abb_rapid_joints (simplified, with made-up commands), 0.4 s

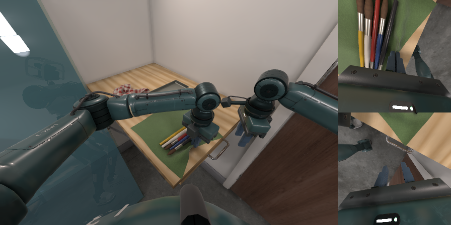R joints 71 46 -67 111 80 -103 -28, 427 -196 876, 0 -1 -100, 100 -2 0, 36. L joints 74 7 -80 91 75 -98 42, 411 -44 837, 0 1 -100, -64 -77 0, 2. Torso joints 315. Base. Head 8 42. Camera 112 12 1249, 74 10 -67, 14 -99 0
T_ROB_R: MoveAbsJ [70.7,46.4,-67.0,110.9,80.3,-103.0,-28.2], v10, fine, tool0;
T_ROB_R: g_MoveTo 36.1;
T_ROB_L: MoveAbsJ [74.4,6.7,-80.1,90.7,74.6,-98.4,41.7], v10, fine, tool0;
T_ROB_L: g_MoveTo 1.8;
Set_torso [314.5];
Set_base [0.0,0.0,0.0];
Set_head [7.9,41.9];

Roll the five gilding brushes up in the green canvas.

T_ROB_L: MoveAbsJ [74.3,6.7,-79.9,90.4,75.0,-98.5,41.4], v10, fine, tool0;
T_ROB_L: g_MoveTo 24.0;
